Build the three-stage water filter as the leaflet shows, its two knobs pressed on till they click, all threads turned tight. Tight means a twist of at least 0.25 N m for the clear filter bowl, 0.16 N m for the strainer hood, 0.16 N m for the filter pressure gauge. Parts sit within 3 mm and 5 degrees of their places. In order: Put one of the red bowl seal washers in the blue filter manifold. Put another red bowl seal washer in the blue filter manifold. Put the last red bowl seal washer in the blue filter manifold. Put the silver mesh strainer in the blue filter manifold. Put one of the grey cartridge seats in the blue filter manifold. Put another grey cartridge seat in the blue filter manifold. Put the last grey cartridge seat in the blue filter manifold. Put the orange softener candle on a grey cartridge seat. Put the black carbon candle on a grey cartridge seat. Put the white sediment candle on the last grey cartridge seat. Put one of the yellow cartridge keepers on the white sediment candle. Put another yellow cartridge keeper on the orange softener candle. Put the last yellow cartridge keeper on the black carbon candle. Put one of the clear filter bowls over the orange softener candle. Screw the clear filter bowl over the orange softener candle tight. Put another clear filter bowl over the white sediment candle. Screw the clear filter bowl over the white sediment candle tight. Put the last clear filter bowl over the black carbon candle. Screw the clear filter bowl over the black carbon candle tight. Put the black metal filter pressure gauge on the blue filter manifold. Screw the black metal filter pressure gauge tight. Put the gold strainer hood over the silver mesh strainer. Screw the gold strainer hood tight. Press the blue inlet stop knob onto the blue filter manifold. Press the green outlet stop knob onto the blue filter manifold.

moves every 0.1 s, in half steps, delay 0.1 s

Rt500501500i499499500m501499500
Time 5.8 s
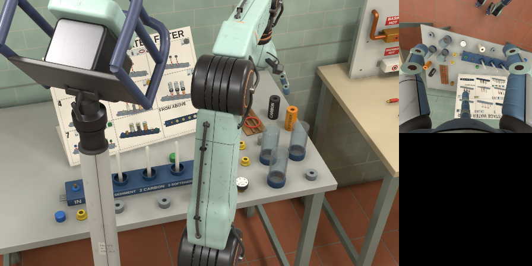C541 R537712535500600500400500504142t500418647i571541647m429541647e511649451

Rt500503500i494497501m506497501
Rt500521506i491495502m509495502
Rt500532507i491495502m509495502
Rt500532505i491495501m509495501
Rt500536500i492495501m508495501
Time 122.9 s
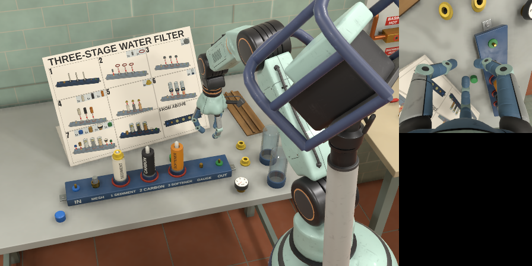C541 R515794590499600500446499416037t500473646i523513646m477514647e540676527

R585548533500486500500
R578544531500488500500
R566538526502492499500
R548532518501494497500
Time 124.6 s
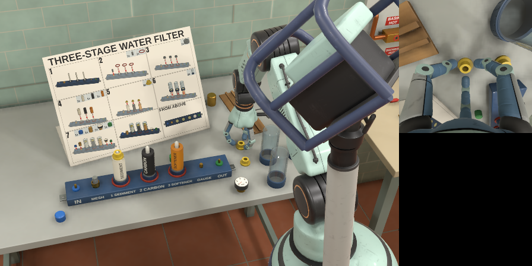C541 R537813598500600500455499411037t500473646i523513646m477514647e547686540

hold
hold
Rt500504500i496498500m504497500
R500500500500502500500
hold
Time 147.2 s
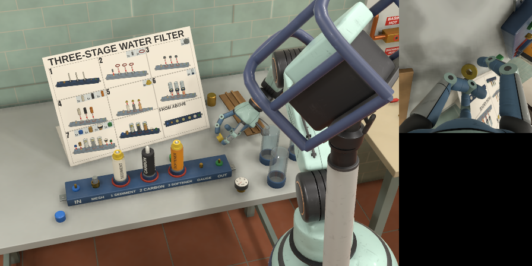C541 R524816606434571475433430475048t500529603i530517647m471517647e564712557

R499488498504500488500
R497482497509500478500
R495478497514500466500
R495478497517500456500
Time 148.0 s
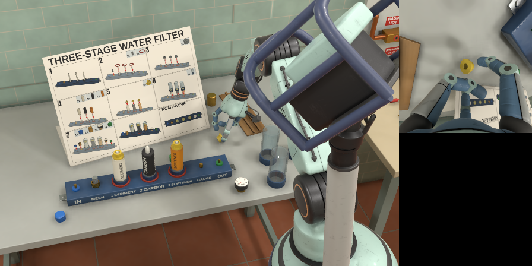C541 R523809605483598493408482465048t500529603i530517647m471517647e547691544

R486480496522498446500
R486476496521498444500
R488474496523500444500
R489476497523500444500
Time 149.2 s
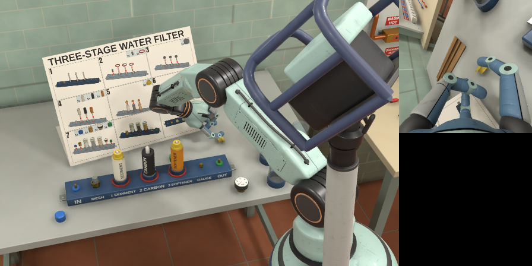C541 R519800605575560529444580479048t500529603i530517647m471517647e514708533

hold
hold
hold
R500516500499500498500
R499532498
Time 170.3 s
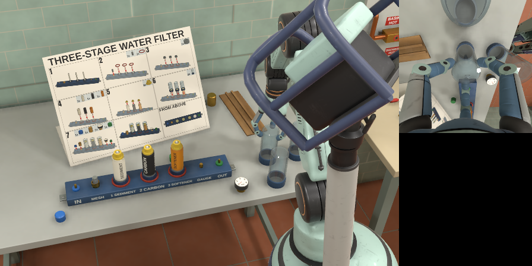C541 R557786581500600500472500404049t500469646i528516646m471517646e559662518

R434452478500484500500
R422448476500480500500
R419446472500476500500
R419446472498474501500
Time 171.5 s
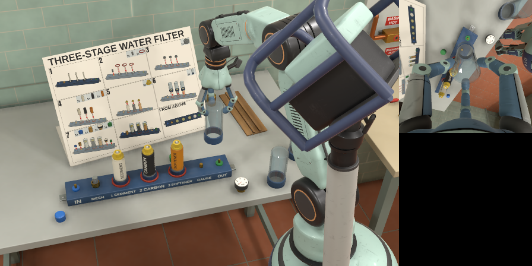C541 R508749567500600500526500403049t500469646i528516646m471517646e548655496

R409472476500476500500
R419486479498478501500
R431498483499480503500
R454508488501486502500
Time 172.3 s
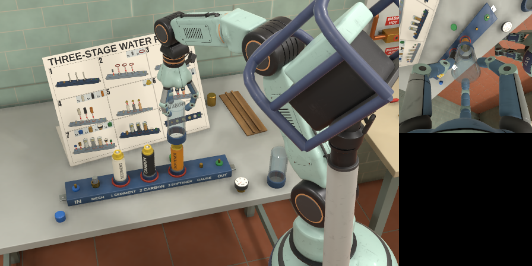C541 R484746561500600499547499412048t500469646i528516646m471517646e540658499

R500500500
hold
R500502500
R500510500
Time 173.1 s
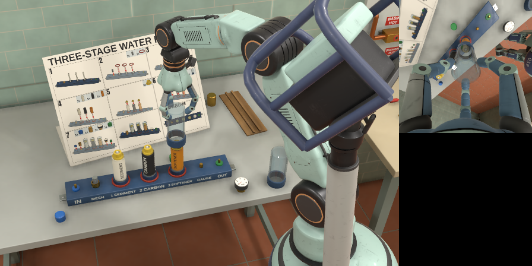C541 R484750560500600500547500412048t500469646i528516646m471517646e539659499

R500556500
R500570500
R500576500
R500570500
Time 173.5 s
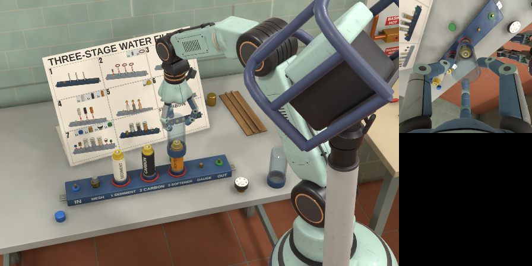C541 R484764561500600500547500412048t500469646i528516646m471517646e535662503

R500556500
R502540499
R502526499
R500514500
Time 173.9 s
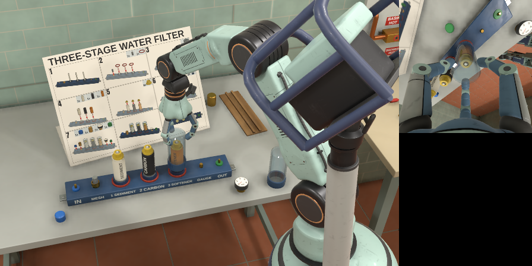C541 R484775561500600500547500412048t500469646i528516646m471517646e532665506

R500504500
hold
hold
R500500500500502500500
R500500500500506500500
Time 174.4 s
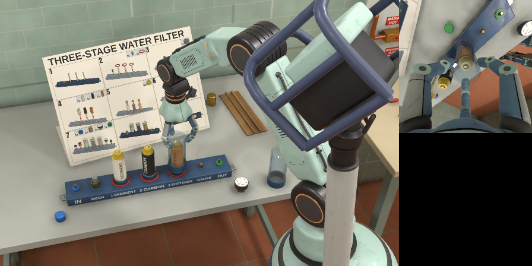C541 R484776561500600500547500412048t500469646i528516646m471517646e532665506

R500502500500514500500
R501502502500526500500
R501502502500534500500
R501500502500538500500
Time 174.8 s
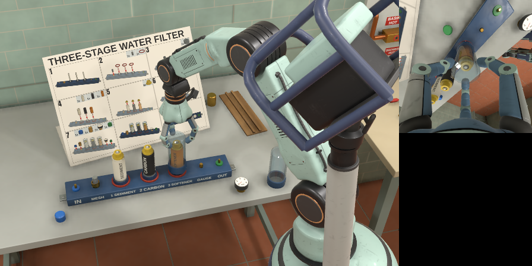C541 R484777561500600500534500406048t500469646i528516646m471517646e532666506

R501502502500538500500
R501502502500538500500
R501502502500554500500
R501502502499580498500
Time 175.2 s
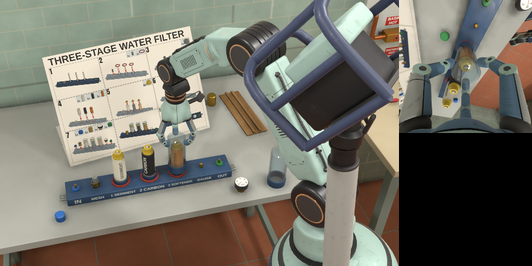C541 R484777561499600500504500400048t500469646i528516646m472517646e532666507

R501502502499598498500
R500502500502604499500
R500502500502606499500
R499502503500606500500
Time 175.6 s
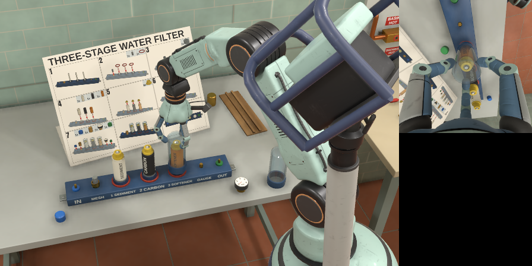C541 R484777561500600500436500423048t500469646i529516646m472517646e532666506

R499502503500604500500
R499502503500604500500t500513496i479490492
R498500501500604500500
R499500503500606500500
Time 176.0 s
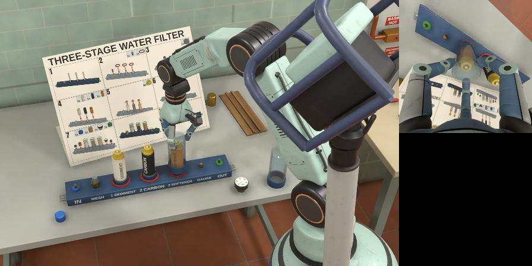C541 R484777561500600500400500492048t500469646i530516646m473517646e532666507

R499502503500606500500
R499502503500604500500t500515495i478491492m516488493
R499500503500604500500
R499500503502604499500
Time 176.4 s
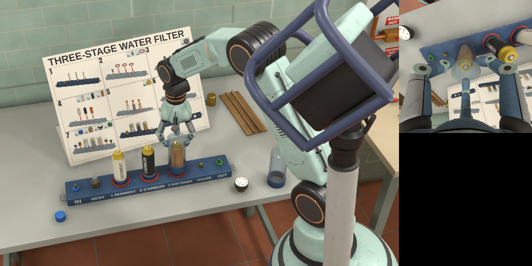C541 R484777561500600500425500566048t500468647i529515646m473516646e532666507

R499502503502604499500
R499502504500606500500
R499502504500606500500
R499500504500606500500
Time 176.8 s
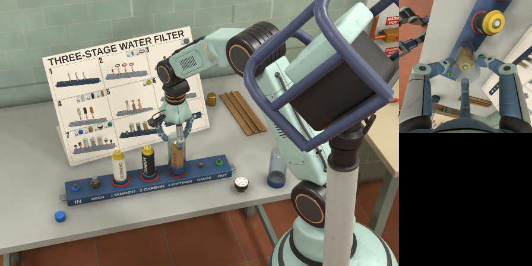C541 R484777561500600500494500600048t500468647i528515646m472515646e532666507

R501500504500606500500i480492492m518491493
R501502504502606499500
R501502502502604499500
R501502502500606500500
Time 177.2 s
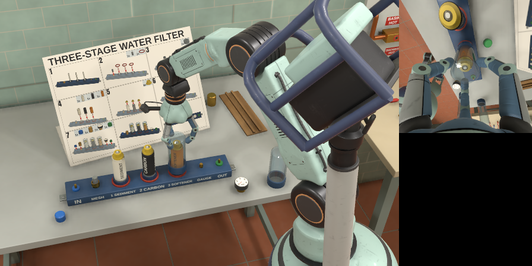C541 R484778561500600500567500574048t500468647i528515646m471515646e532666507

R501502504500604500500
R501502502499604498500
R501502502501604497500i482491493m520491493
R501502502502606499500
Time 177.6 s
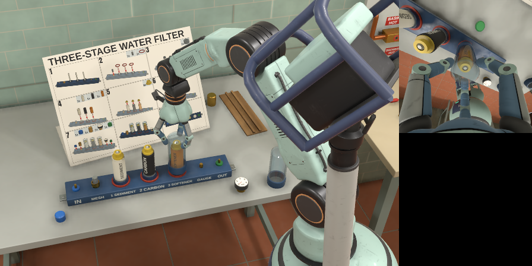C541 R484778561500600500600500504048t500468647i527516646m470515646e532666507

R501502502500606500500
R501502502500592500500
R501502502500552500500
hold
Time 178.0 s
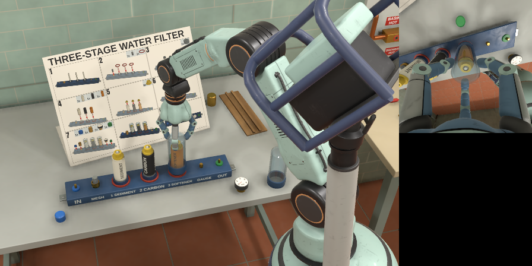C541 R484778561499600500579500438048t500469646i527517646m471516646e532666507

hold
R500500500500500500500
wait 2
Ri482489493m521491492
hold
Rt500507498i491494497m511495497
R501502502501498497500t500499500i499500500m500499500
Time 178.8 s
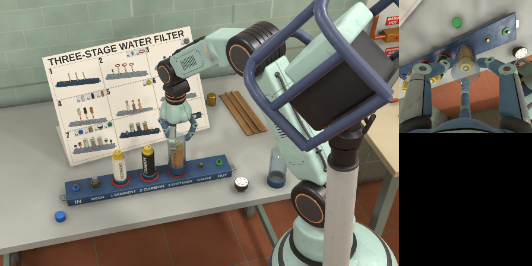C541 R484778561499600500577500436048t500469646i528517646m471516646e532666507

R501502502501496497500t500498500i502501500m498501500
R500502500499494498500t500496500i503502500m497502500
R502502499499472498500t500491500i507504500m494504500
R500502500500432500500i507503500m494505500
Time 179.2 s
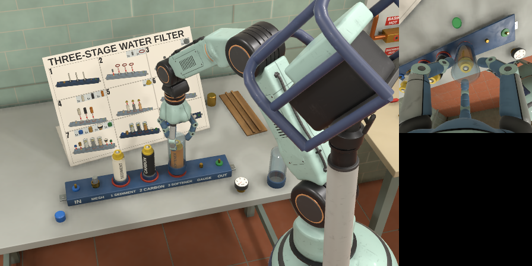C541 R484778561501600500580499441055t500465647i530518646m468517647e531666507

R500500500498406501500i505502500m497503500
R500500500498396501500
R500500500500396500500m501500500
R500500500500396500500
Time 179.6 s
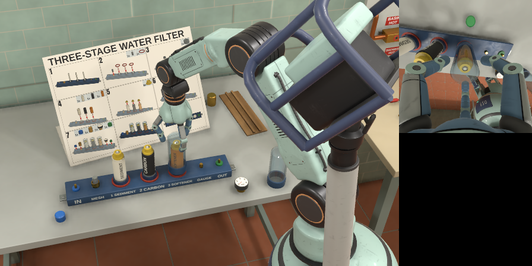C541 R484778561501600500600499506067t500458647i535521646m464521647e531666507

R500500500498396501500
R500500500498398501500
R500500500498396501500
R500500500498396501500
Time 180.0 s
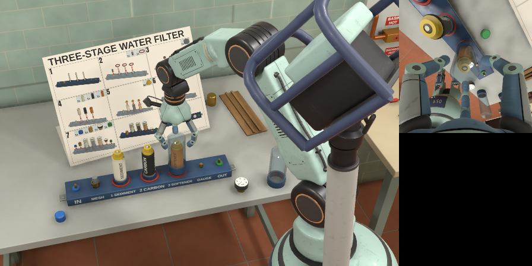C541 R484778561501600500566499575067t500458647i535521646m464521647e531666507

R500500500500396500500
R500500500500396500500
R500500500498396501500
R500500500498396501500
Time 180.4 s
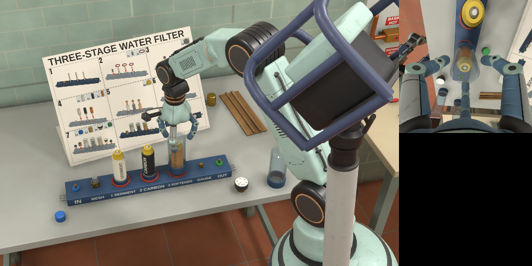C541 R484778561501600500493500600067t500458647i535521646m464521647e531666507

R500500500500398500500
R500500500500396500500
R500500500499396498500
R500500500499396498500
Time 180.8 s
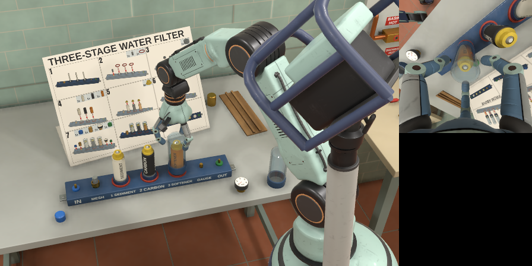C541 R484778561501600500424500565067t500458647i535521646m464521647e531666507

R500500500498396501500
R500500500498396501500
R500500500498396501500
R500500500500396500500
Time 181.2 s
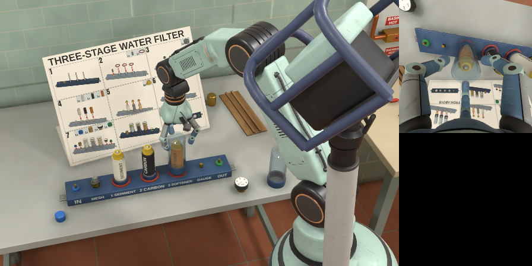C541 R484778561501600500400501492067t500458647i535521646m464521647e531666507

R500500500500396500500
R500500500499396498500
R500500500497396499500
R500500500498394501500
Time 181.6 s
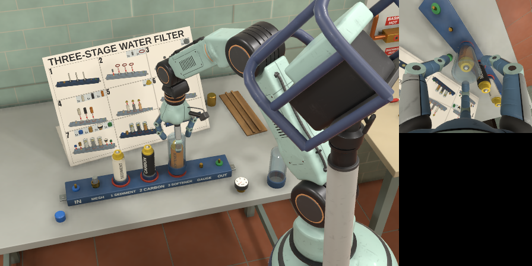C541 R484778561501600500435501424067t500458647i535521646m464521647e531666507

R500500500498396501500
R500500500500398500500
R500500500500398500500
R500500500498398501500
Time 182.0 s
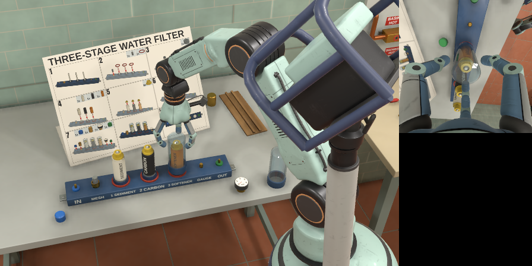C541 R484778561501600500509500400067t500458647i535521646m464521647e531666507

R500500500498420501500
R500500500500460500500
hold
hold
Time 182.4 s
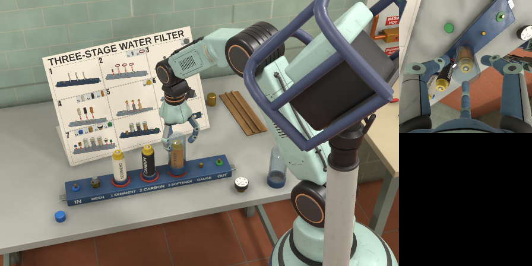C541 R484778561501600500553500415067t500458647i535521646m464521647e531666507

Rt500505500i496497500m504498500
R500500500500502500500
Rt500505500m504497500
R500500500500504500500t500505500i496498500m504497500
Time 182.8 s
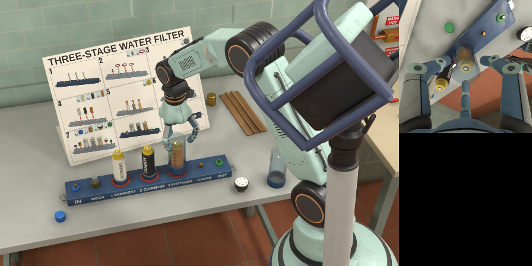C541 R484778561501600500553500415060t500462647i533519646m467519647e531666507

R500500500500508500500t500505500i496498500m504497500
R500500500501518502500t500505500i496498500m504498500
R500500500501552502500t500505500i496498500m500501500
R500500500500584500500t500503499i496498499m504498499
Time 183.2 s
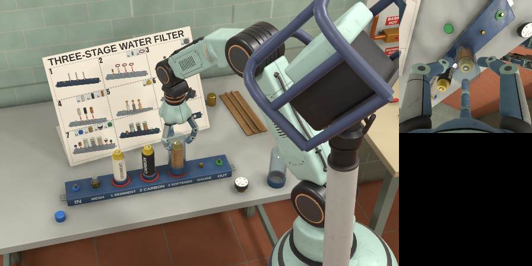C541 R484778561500600500542500409052t500467647i530517647m470518647e532666507

R500500500500600500500t500508497i489494496m511492496
R500500500500604500500t500514495i482490493m519488493
R500500500502604499500t500515495i479490492m519487492
R500500500502602499500t500515495
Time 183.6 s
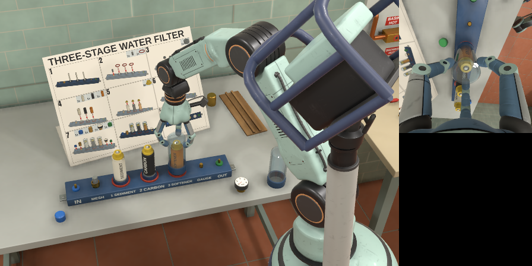C541 R484778561500600500468500405049t500469646i529516646m472517646e531666507

R500500500500604500500
R500500500500604500500
R500500500500604500500
R498500501500602500500
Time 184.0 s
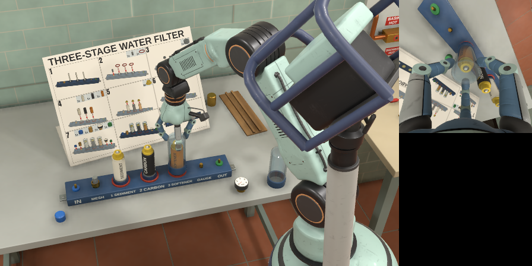C541 R484778561500600500410500456048t500469646i529516646m472517646e532666507

R498500501502602499500
R498500501502602499500
R499500503500604500500
R501500502500604500500
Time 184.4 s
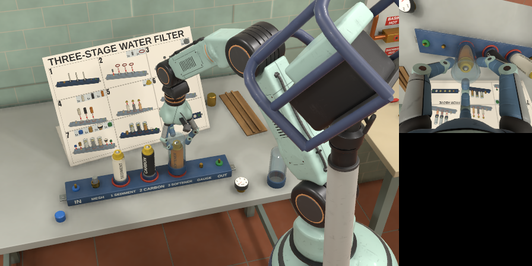C541 R484778560501600500405500531048t500469646i528515646m471516646e531666507

R501500502502604499500
R499500503502604499500
R501500502502604499500
R501500502500602500500
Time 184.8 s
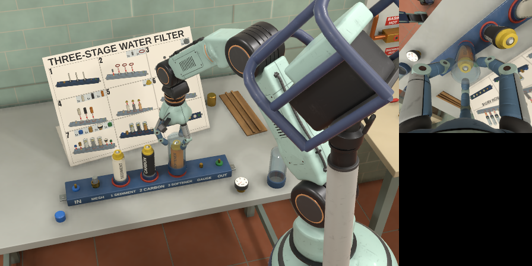C541 R484778560501600500455500589048t500468646i528515646m471516646e531666507

R501500502500602500500
R501500502502604499500
R501500502502604499500i480492493m518489493
R501500502502604499500
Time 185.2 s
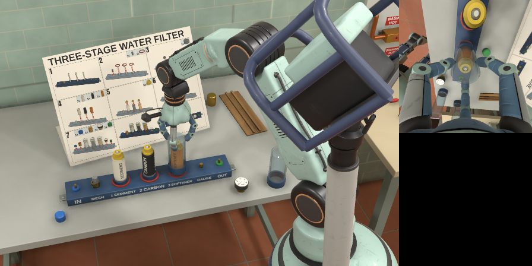C541 R484778560500600500531500595048t500468646i528515646m471516646e531666507

R501500502500604500500
R503500501500602500500
R503500501501604497500
R503500501501604497500
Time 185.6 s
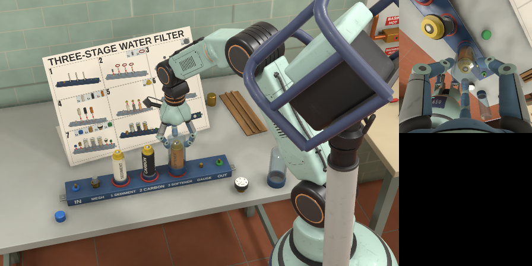C541 R483778561500600500589500545048t500468646i528516646m471516646e531666507

R503500501500602500500i481492492m520490492
R502500499500602500500
R502500499502604499500
R502500499502598499500
